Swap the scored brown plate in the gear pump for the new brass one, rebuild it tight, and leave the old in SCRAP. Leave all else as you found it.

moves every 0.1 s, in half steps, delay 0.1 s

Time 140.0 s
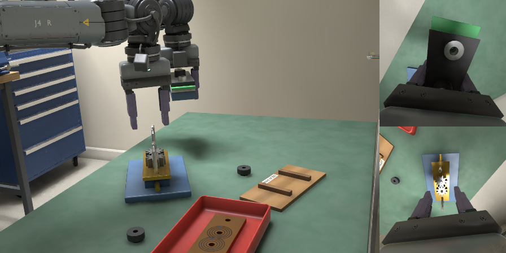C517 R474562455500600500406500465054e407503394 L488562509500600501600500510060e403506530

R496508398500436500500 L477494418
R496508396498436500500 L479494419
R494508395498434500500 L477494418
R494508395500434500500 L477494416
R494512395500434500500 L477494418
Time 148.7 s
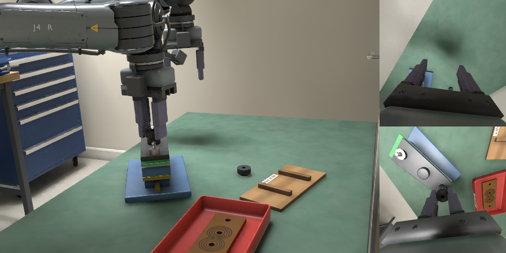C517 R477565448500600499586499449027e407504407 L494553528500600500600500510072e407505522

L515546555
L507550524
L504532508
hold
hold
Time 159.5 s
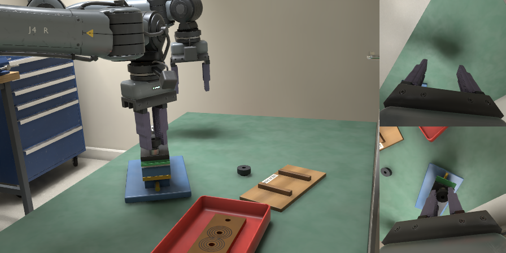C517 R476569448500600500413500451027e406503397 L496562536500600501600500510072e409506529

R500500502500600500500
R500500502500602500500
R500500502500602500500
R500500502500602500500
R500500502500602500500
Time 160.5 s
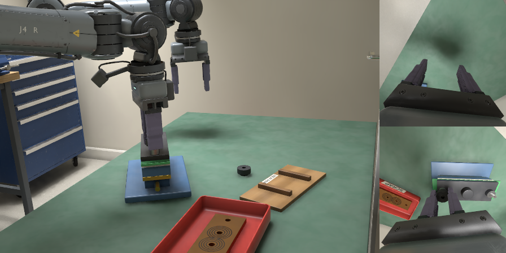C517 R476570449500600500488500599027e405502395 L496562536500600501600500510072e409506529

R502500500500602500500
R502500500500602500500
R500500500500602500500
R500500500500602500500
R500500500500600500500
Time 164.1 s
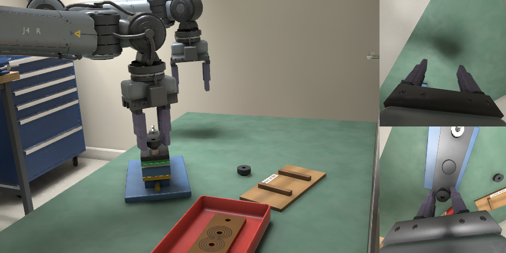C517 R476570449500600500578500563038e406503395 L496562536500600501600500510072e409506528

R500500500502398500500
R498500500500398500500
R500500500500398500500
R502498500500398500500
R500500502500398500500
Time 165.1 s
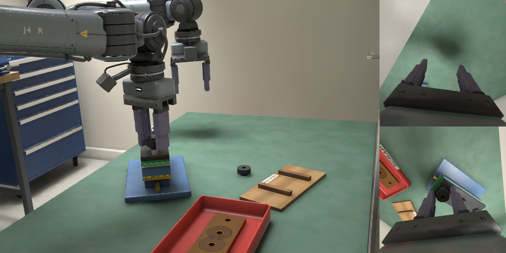C517 R476570449500600500412501548038e406503396 L496562536500600501600500510072e409506528

R500500500500398502500
R500500500500398500500
R500500500500400500500e525506512
R500500500500400500500
R500500502500398500500
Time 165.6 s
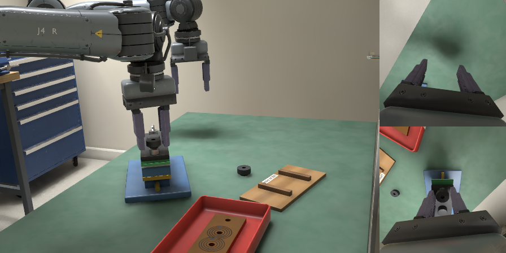C517 R476570449501600500416500445038e411504399 L496562536500600501600500510072e409506529

R498502500500398500500e511504511
R500500500500398502500e500504508
R498500500500398502500e496500506
R500500500500398500500e500500500
R500500498500398500500e500502498
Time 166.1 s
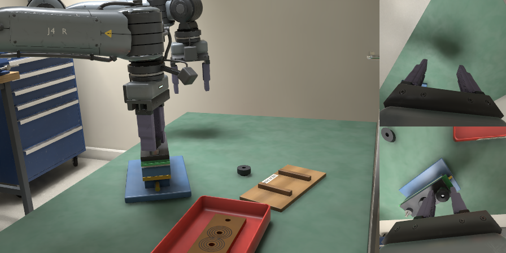C517 R476570448500600500498500400038e413505401 L496562536500600501600500510072e409506529

R500500500500420500500
R500500502500462500500
hold
hold
hold
R500500500500500500462
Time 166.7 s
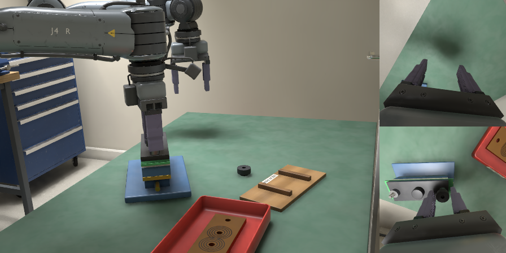C517 R476570449500600500525500403038e414505401 L496562536500600501600500510072e409506529

hold
hold
hold
hold
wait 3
R500500500500524500500
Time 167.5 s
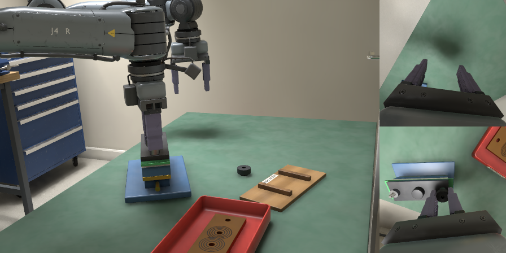C517 R476570449500600500525500403027e414505401 L496562536500600501600500510072e409506529

R500500500500566500500
R500500500500594500500
R500500500500602500500
R500500500500602500500
R500500500500602500500
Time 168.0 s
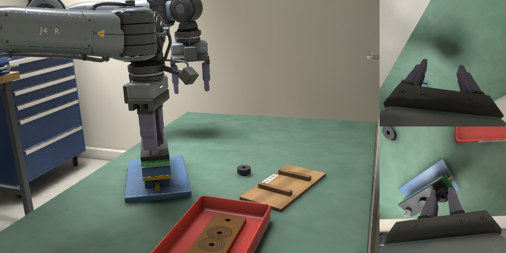C517 R476570449500600500446500416027e409504399 L496562536500600501600500510072e409506529

R500500500500602500500
R500500500500602500500
R500500500500602500500
R500500500500602500500
R500500500500602500500
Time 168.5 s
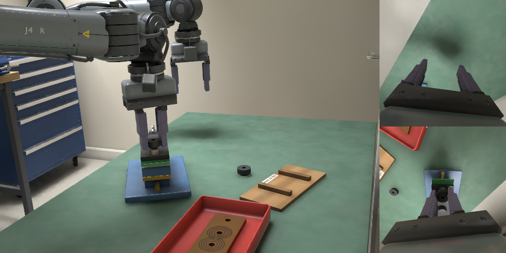C517 R476570449500600500401500488027e405503396 L496562536500600501600500510072e409506529

R500500500500602500500
R500500500500602500500
R500500500500602500500
R500500500500602500500
R500500500500602500500
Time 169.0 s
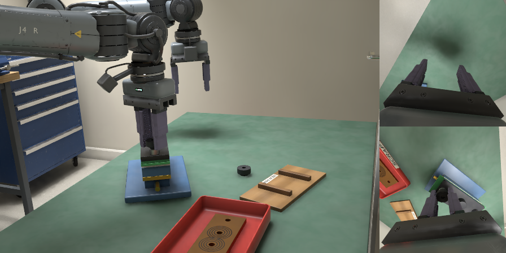C517 R476570449500600500443500582027e404502395 L496562536500600501600500510072e409506529

R500500500500602500500
R500500500500602500500
R500500500500602500500
R500500500500602500500
R500500500500602500500
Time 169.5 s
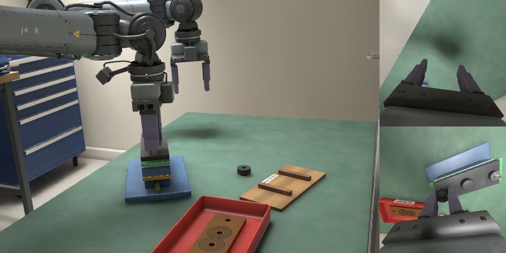C517 R476570449500600500527500596027e406503396 L496562536500600501600500510072e409506529

R500500500500602500500
R500500500500602500500
R500500500500602500500
R500500500500602500500
R500500500500602500500
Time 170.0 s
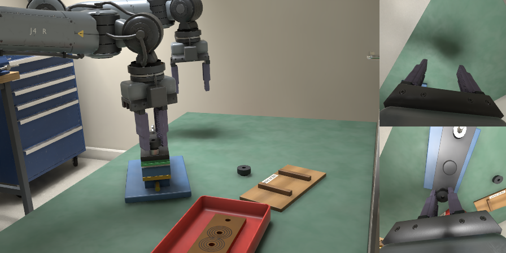C517 R476570449500600500595500531027e410504399 L496562536500600501600500510072e409506529

R500500500500602500500
R500500500500602500500e511504515
R500500500500602500500e504502504
R500500500500602500500e502502500
R500500500500602500500e500500500
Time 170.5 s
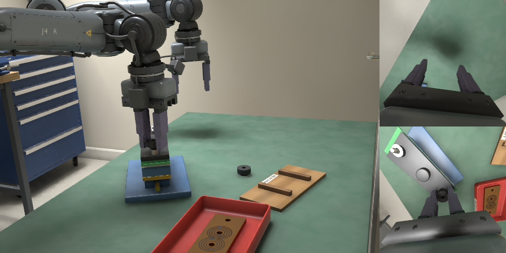C517 R476570449500600500572500431027e412505402 L496562536500600501600500510072e409506528

R500500500500602500500e500500502
R500500500500578500500
R500500500500536500500
R500500500500510500500
hold
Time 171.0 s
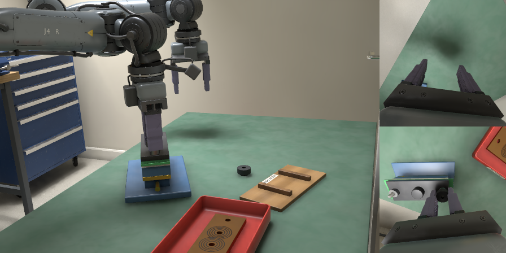C517 R476570449500600500525500403027e413505403 L496562536500600501600500510072e409506528

hold
R500500500500498500511
hold
hold
hold
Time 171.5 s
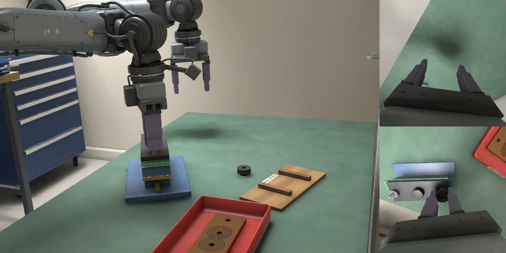C517 R476570449500600500525500403029e413505403 L496562536500600501600500510072e409506528

hold
hold
R500500500500478500500
R500500500500436500500
R500500500500406500500
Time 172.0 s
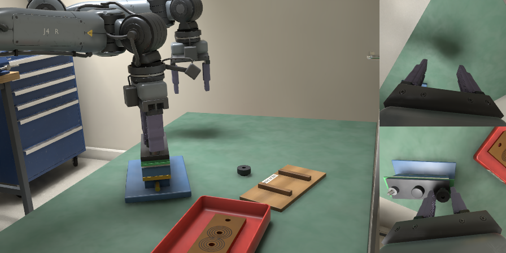C517 R476570448500600500555500416038e412505401 L496562536500600501600500510072e409506528

R500500500500398500500
R498500500502398500500
R500500500502398500500
R500498502500398500500
R500498500500398500500
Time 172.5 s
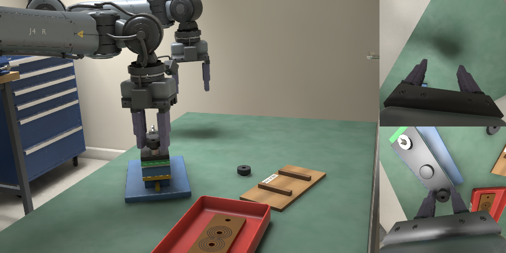C517 R476570449500600500599500489038e408503397 L496562536500600501600500510072e409506528

R500500500500398500500
R500500500502400500500
R500500500502400500500
R500500500500398500500
R500500500500398500500
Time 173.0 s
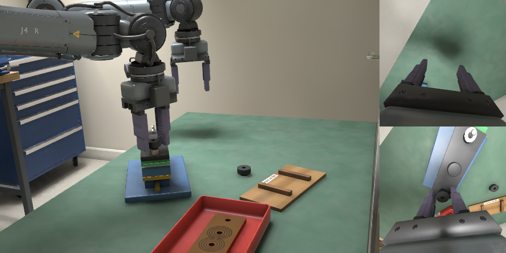C517 R476570449500600500556500583038e405502395 L496562536500600501600500510072e409506528

R500500500500398500500
R500500500500398500500
R500500500500398500500
R500500500500398500500
R500500500500400500500
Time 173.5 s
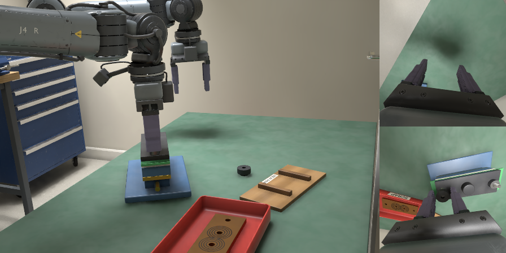C517 R476570448500600500462500593038e405502395 L496562536500600501600500510072e409506528

R500500500500398500500
R500500500500398502500
R500500500500398502500
R500500502500398500500
R500500500500398500500e517508513
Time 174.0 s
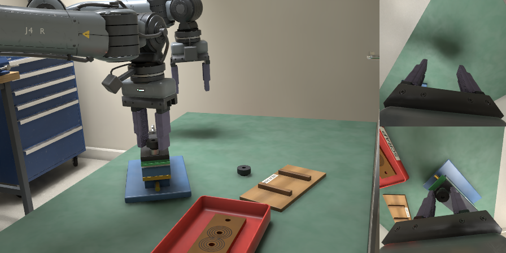C517 R476570449500600500404500530038e407503397 L496562536500600501600500510072e409506529

R500500500500400500500
R500500502500400500500
R500500500500398502500
R502500500500398502500
R500500500500398500500e516502505
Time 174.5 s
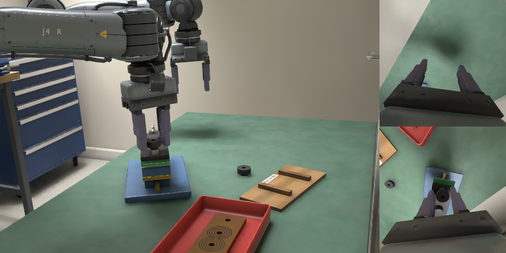C517 R476570449500600500422500437038e412505401 L496562536500600501600500510072e409506528

R500500500500398500500e506500496
R498500500500398500500e500500500
R498500502500398500500e500500502
R500500500500398500500e500500500
R500500500500422500500
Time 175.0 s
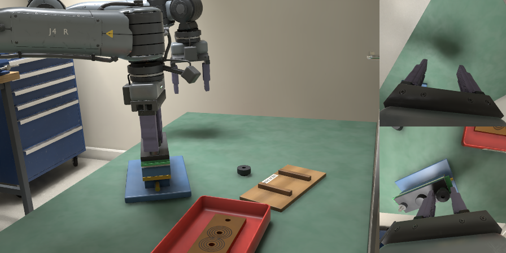C517 R476570449500600500516500401038e413505400 L496562536500600501600500510072e409506528

R500500500500462500500
hold
hold
R500500500500502500462
hold
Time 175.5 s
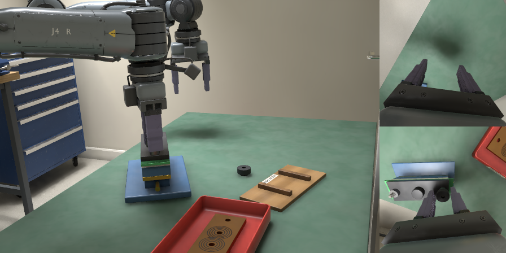C517 R476570449500600500525500403038e414505400 L496562536500600501600500510072e409506528

hold
hold
R500500500
hold
R500500500500506500500
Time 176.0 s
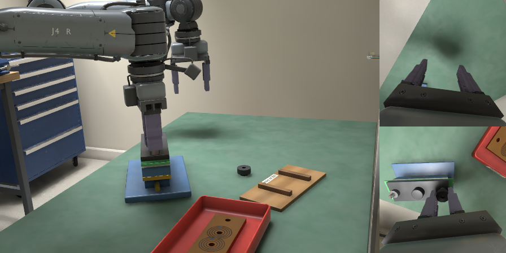C517 R476570449500600500525500403027e414505400 L496562536500600501600500510072e409506528

R500500500500542500500
R500500500500582500500
R500500500500600500500
R500500500500604500500
R500500500500604500500
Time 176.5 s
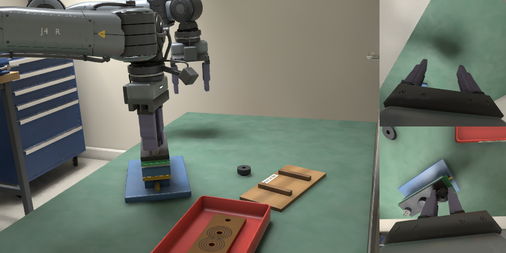C517 R476570449500600500455500411027e409504399 L496562536500600501600500510072e409506528

R500500500500602500500
R500500500500602500500
R500500500500602500500
R500500500500602500500
R500500500500602500500
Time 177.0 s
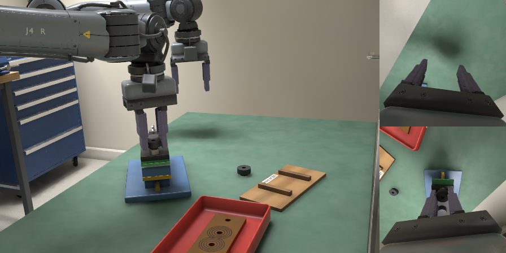C517 R476570449500600500401500488027e406503396 L496562536500600501600500510072e409506528

R500500500500602500500
R500500500500602500500
R500500500500600500500
R500500500500602500500
R500500500500602500500
